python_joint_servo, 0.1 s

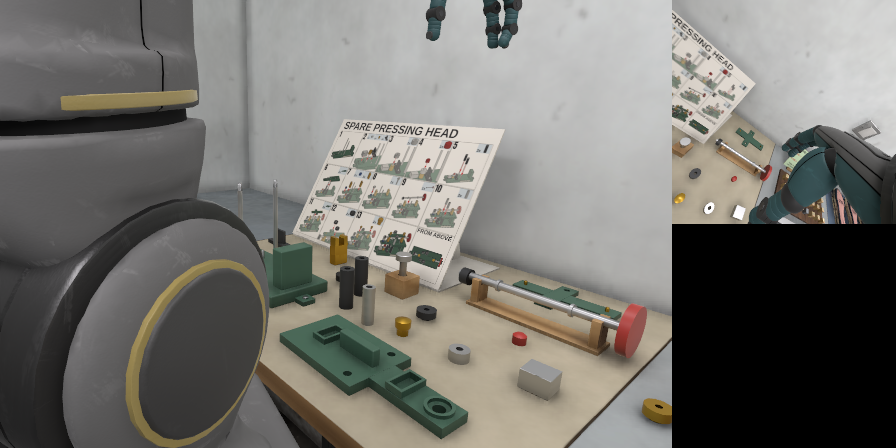R joints -35 -4 2 84 -22 70 39, 416 206 1194, 0 0 -100, 100 1 0, 76, tips 13 -5 104, 18 83 106, 3 84 105. Torso joints 511. Base. Camera 63 -188 1117, 44 86 -25, 89 -45 3
arm.servo_j([-0.606, -0.072, 0.043, 1.469, -0.389, 1.227, 0.673])
arm.gripper.move(0.076)
arm.move_thumb(0.013, -0.005, 0.104)
arm.move_index(0.018, 0.083, 0.106)
arm.move_middle(0.003, 0.084, 0.105)
torso.move(0.511)
base.move(0.000, 0.000, 0.000)

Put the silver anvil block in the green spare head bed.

arm.servo_j([-0.569, -0.139, -0.009, 1.718, -0.350, 1.006, 0.599])
arm.gripper.move(0.056)
arm.move_thumb(0.013, 0.007, 0.104)
arm.move_index(0.018, 0.072, 0.106)
arm.move_middle(0.003, 0.072, 0.105)
